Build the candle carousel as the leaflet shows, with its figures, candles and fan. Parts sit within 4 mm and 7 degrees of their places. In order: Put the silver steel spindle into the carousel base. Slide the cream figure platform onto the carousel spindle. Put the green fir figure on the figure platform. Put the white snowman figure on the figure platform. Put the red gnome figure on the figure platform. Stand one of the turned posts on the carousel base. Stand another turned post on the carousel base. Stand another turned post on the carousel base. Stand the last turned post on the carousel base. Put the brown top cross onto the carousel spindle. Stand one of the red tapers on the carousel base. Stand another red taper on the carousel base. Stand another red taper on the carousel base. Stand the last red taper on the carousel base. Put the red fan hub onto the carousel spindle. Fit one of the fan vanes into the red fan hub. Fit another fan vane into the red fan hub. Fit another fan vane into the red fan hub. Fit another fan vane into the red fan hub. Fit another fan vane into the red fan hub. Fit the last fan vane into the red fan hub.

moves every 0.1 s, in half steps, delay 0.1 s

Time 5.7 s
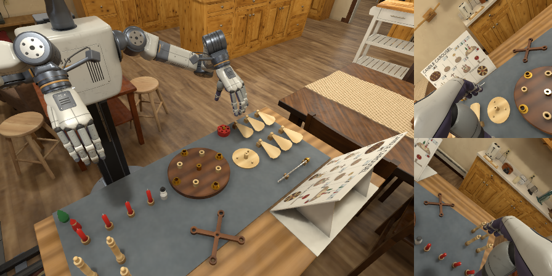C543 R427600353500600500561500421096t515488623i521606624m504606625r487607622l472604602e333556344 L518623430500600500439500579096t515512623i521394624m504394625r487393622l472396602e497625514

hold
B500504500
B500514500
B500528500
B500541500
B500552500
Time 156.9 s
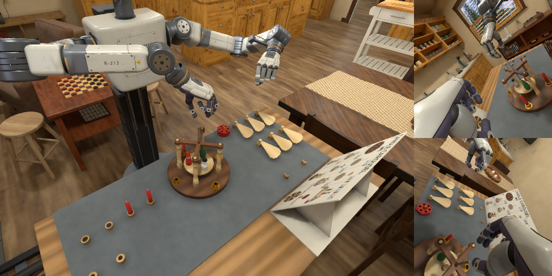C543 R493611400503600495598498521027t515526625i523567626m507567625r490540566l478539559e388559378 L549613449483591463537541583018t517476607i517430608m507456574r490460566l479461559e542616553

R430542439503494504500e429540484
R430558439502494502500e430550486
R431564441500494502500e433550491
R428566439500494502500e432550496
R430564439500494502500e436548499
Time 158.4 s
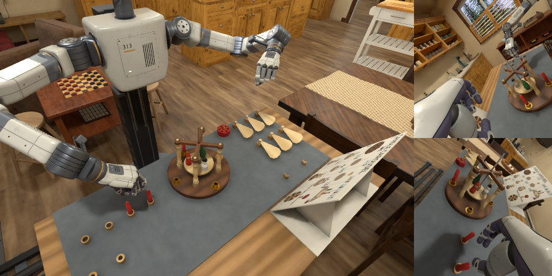C543 R439654354500600500593500538027t515526625i523567626m507567625r490540566l478539559e347589377 L549613449483591463537541583018t517476607i517430608m507456574r490460566l479461559e542616553

R493508493
hold
hold
hold
R502514500
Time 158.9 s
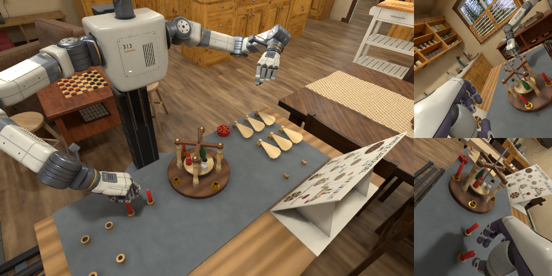C543 R436656351500600500592500538027t515526625i523567626m507567625r490540566l478539559e346590378 L549613449483591463537541583018t517476607i517430608m507456574r490460566l479461559e543616553

R502528500
R502538498
R502540498
R500538500
R500534500500498500500e511506496
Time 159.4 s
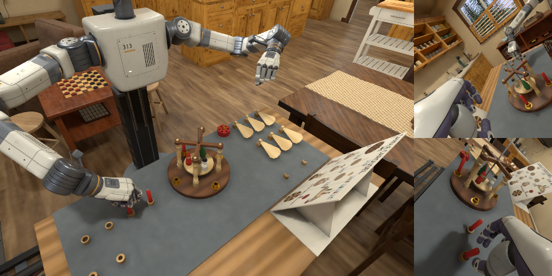C543 R436663351500600500592500538027t515526625i523567626m507567625r490540566l478539559e347593377 L549613449483591463537541583018t517476607i517430608m507456574r490460566l479461559e543616553

R500522500
R502508500500500500500
hold
Rt500506500i500494500m499495500
hold
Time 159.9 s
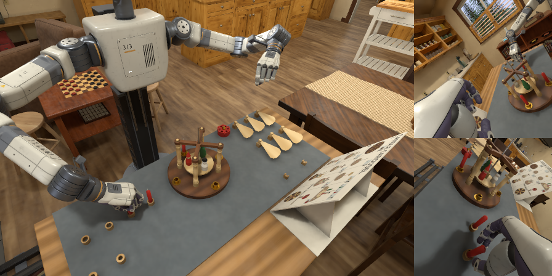C543 R436668351500600500592500539026t515526625i523567626m507567625r490540566l478539559e349594377 L549613449483591463537541583018t517476607i517430608m507456574r490460566l479461559e543616553

Rt500506500i500494500
Rt500505500i500494500m500495500
Rt500505500i500494500
Rt500505500i500494500m500496501
Rt500500499i500498499m500495500
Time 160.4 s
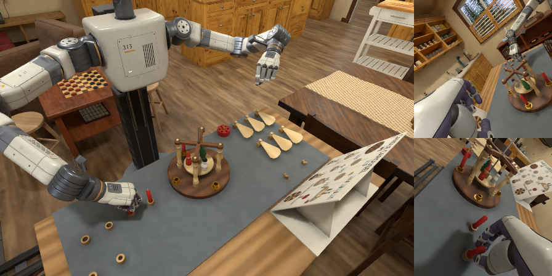C543 R436668351500600500592500539010t515534625i524558626m506559625r490540566l478539559e349594377 L549613449483591463537541583018t517476607i517430608m507456574r490460566l479461559e543616553

Rt500500499m500495500
Rm500494499
Rm500495500
Rt501505499i499497499m500499499
Rt501508498i499496499r500500497l501500498
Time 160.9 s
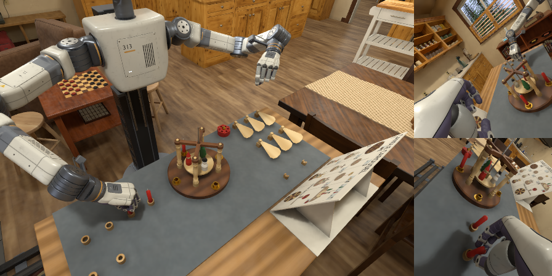C543 R436668351500600500592500539008t515532624i524557625m506553626r490540566l478539559e349594377 L549613449483591463537541583018t517476607i517430608m507456574r490460566l479461559e543616553

R500498500m500500499
R500488500r500500497l501500497
R500474500i499495499m500498499r500500497
R500468500t501505499l500500498
R500470500
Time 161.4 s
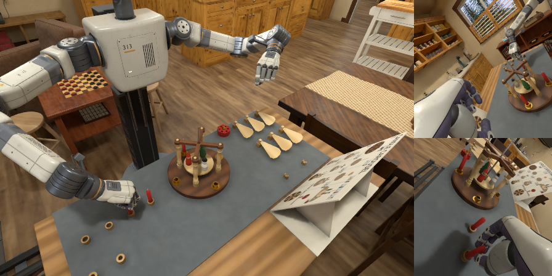C543 R436665351500600500592500539006t515535624i524557626m506554625r490540562l479539556e348593377 L549613449483591463537541583018t517476607i517430608m507456574r490460566l479461559e543616553

R498482500r500501498l500501498
hold
hold
hold
R527498501
R553494501
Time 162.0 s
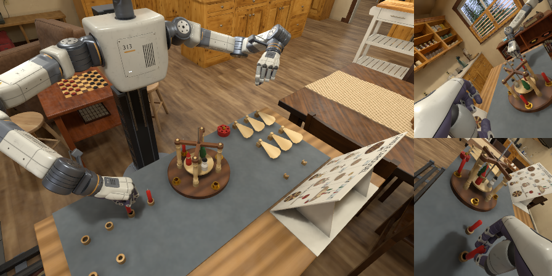C543 R436661351500600500592500539006t515534624i524557626m506554625r490541559l479541554e347592377 L549613449483591463537541583018t517476607i517430608m507456574r490460566l479461559e543616553

R582492502502500502500
R600490502e587494478
R611488504502500500500
R609486504
R606490509502500500500
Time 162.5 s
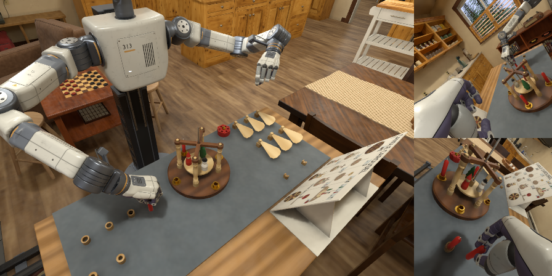C543 R457659351500600502592500539006t515534624i524557626m506554625r490541559l479541554e366592373 L549613449483591463537541584018t517476607i517430608m507456574r490460566l479461559e542616553

R609488512502500500500t501507498r500501499l500500499e598500500
R605492523502500500500e595496505
R604492538i499495498r500501498l500501499e588494511
R595496554502500500500
R585498566t501507498m500498499l500501499
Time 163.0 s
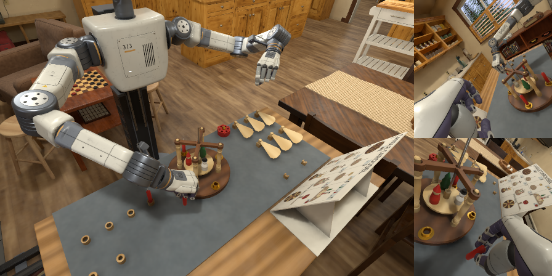C543 R485657356499600504592499539006t515535624i524557626m506554625r490542558l478541553e391592373 L549613449483591463537541584018t517476607i517430608m507456574r490460566l479461559e542616553

R578500572502500500500
R574498573e560492516
R564500562t501508498r499501499e550492516
R548500547i499494498e540496514 Le502502500
R526500527502500500500l500500499e524498509
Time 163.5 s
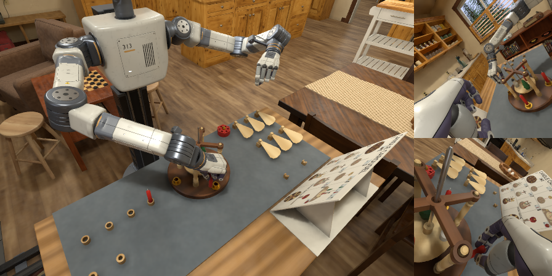C543 R506657374499600505592499539006t514535624i524557626m506554625r490542557l478542552e407591377 L549614449483591463537541584018t517476607i517430608m507456574r490460566l479461559e543617553

R508498509e505500503
Rm500497499r500500499e500502500
Le500500500
hold
hold
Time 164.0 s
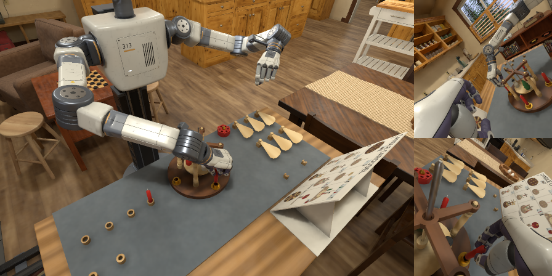C543 R509656377500600506592498539006t514535624i524557626m506554625r490543556l478542551e410591378 L549613449484591463537541583018t517476607i517430608m507456574r490460566l479461559e542615553

hold
hold
R500504500497500496500
R498508500495500495500
R498508500
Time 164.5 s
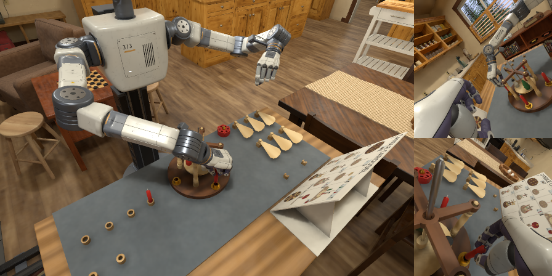C543 R509657377500600505592497539006t514535624i524557626m507554625r490543556l478542551e410592378 L549613449483591463537541583018t517476607i517430608m507456574r490460566l479461559e543616553

R500508500
R500514500
R500520500
R500522500
R500520500
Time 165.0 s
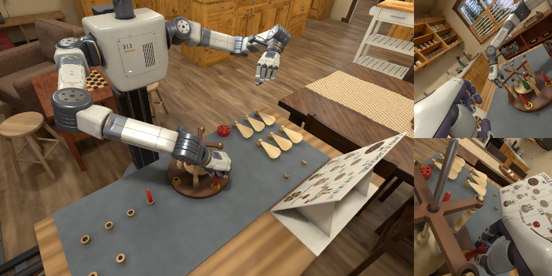C543 R509660377502600504592497539006t514535624i524557626m507554625r490543556l478542551e409594378 L549613449483591463537541583018t517476607i517430608m507456574r490460566l479461559e543616553

R500514502t502508498
hold
hold
hold
Rt501504499i499497499m500499499
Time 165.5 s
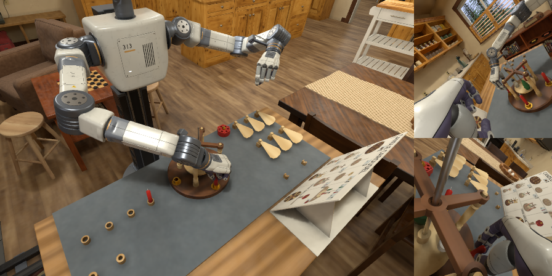C543 R509663378502600504592497539006t515534624i524557626m507554625r490543556l478542551e410596378 L549613449483591463537541583018t517476607i517430608m507456574r490460566l479461559e543616553

Rt499500500i500499500m500500501
Rt500498500i500502500m500502500
Rt500496500i500504500m500504500
Rt501490500i500512500m500513500r500499502l500499501
Ri500510500m500514500r500497503l500500503
Rt500496500i500506500m500509500r500498506l500499504
Rr500499504l502497504
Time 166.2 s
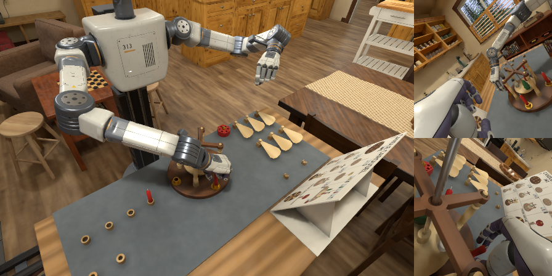C543 R509663377502600504592497539028t515525625i524568626m507567625r490541558l478541553e410596378 L549613449483591463537541583018t517476607i517430608m507456574r490460566l479461559e543616553

Rr500500503l501498505
Rt500501500m500499500r500500502
R500486498r500500502e498486498
R500460498r500500502l501500502e493468497
R496440493r500500502
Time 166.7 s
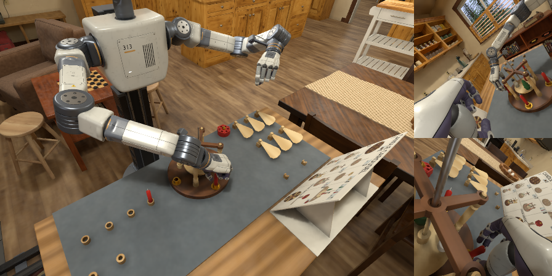C543 R509661377502600504592497539027t515526624i524568626m507567625r490540563l478539558e410595378 L549614449483591463537541583018t517476607i517430608m507456574r490460566l479461559e543616553

R489432486r500500502
R474446471498500500500
R457468450
R439488433498500500500e452492485
R426500427
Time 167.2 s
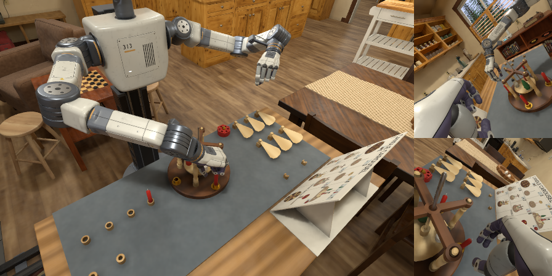C543 R502648369502600503592497539026t515526624i524568626m507567625r490540566l479539560e404588376 L549613449483591463537541583018t517476607i517430608m507456574r490460566l479461559e543616553

R413504436498500502500
R399512455498500502500
R392516479e398496490
R390522502498500500500
R391522514
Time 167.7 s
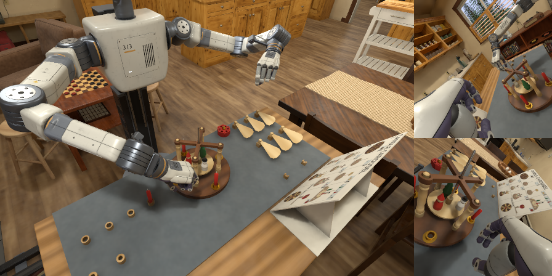C543 R477651358501600501592499539026t515526624i524568626m507567625r490540566l479539560e383588372 L549613449483591463537541583018t517476607i517430608m507456574r490460566l479461559e543616553

R392522520496500503500
R402522518
R421516514e424496516
R449512510
R476504505
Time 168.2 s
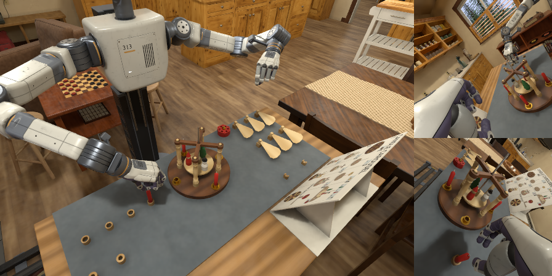C543 R452656362500600499592500539026t515526624i524568626m507567625r490540566l479539560e358588374 L549613449483591463537541583018t517476607i517430608m507456574r490460566l479461559e543616553

hold
R502500500
hold
R500502500
R500514500
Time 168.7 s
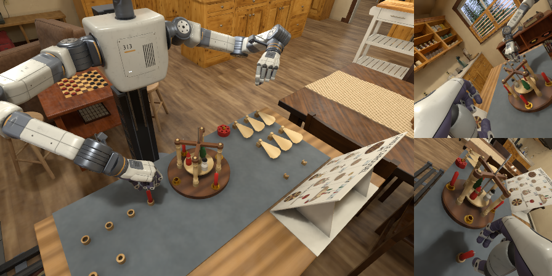C543 R451656362500600499592500539026t515526624i524568626m507567625r490540566l479539560e355588375 L549613449483591463537541583018t517476607i517430608m507456574r490460566l479461559e543616553

R500528500
R502538498
R500542498
R500540500
R500534502
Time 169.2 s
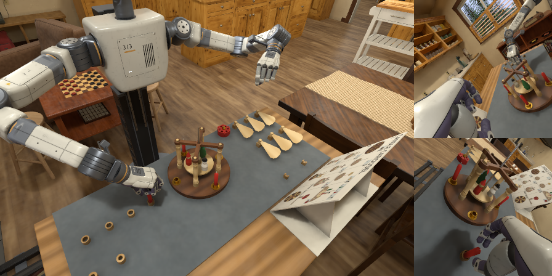C543 R451665362500600499592500539026t515526624i524568626m507567625r490540566l479539560e356591374 L549613449483591463537541584018t517476607i517430608m507456574r490460566l479461559e543616553

R500522500
hold
hold
R500498500502500500500t500505500i500493500m500495500
hold
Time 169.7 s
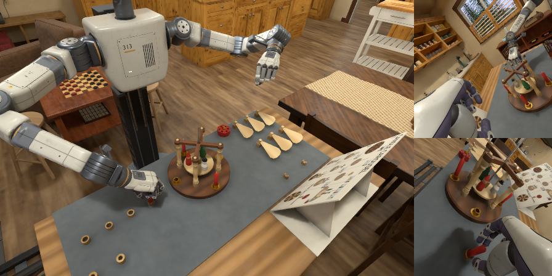C543 R451668362500600499592500539026t515526624i524568626m507567625r490540566l479539560e357593374 L549613449483591463537541583018t517476607i517430608m507456574r490460566l479461559e543616553

R500500500t500505500i500493499m500495500
Rt500505500i500493499m500495500
Rt500504500i500494500m500495500
Rt500505500m500495500
Rt501500500i499500500m500495500
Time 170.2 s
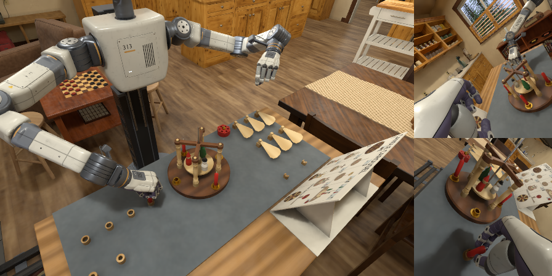C543 R451668362500600500592500539010t515533625i524557626m507558625r490540566l479539560e357594374 L549613449483591463537541583018t517476607i517430608m507456574r490460566l479461559e543616553

Rm500495500
Rt500499499m500495500
Rt500506499i500496499m500500499
Rt500510497i499494498m499498498r500500498l500500498
Rt501509498i499495499m499499498r500500497l500500497
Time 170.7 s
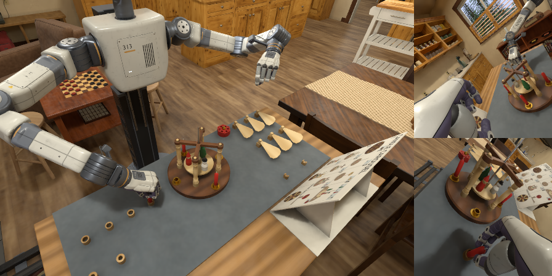C543 R451668362500600500592500539007t515533625i524557626m507554625r490540566l479539560e357594374 L549613449483591463537541583018t517476607i517430608m507456574r490460566l479461559e543616553

R500498500
R500488500m500498499r500500497l501500497
R500476500t502506499i499494498r500500497e494484501
R500468500l501501498e494482501
R500470500e496482501 Le500496502
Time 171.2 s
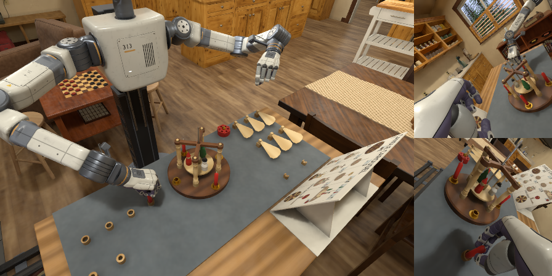C543 R451665362500600500592500539006t515535624i524557626m506554624r490540561l479539555e356592374 L549613449483591463537541583018t517476607i517430608m507456574r490460566l479461559e543616553

R500482500m500499500r500501499l500501499
hold
hold
Rr500501499l500501499
hold
R508498509
